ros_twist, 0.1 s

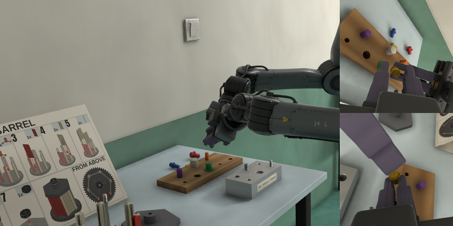R 496 -51 129, 34 69 -64, 92 -12 37, 8. L 488 -13 157, 58 -63 -52, -17 -72 68, 24. Base. Camera 289 1142 490, 26 -94 -21, -97 -25 -7

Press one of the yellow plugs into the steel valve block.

right_twist: {linear: {x: 0.001, y: 0.003, z: 0.004}, angular: {x: 0.00, y: 0.00, z: 0.00}}
right_gripper: {position: 0.000}
left_twist: {linear: {x: 0.003, y: -0.001, z: -0.004}, angular: {x: 0.00, y: 0.00, z: 0.00}}
left_gripper: {position: 0.024}
cmd_vel: {linear: {x: 0.000, y: 0.000}, angular: {z: 0.00}}
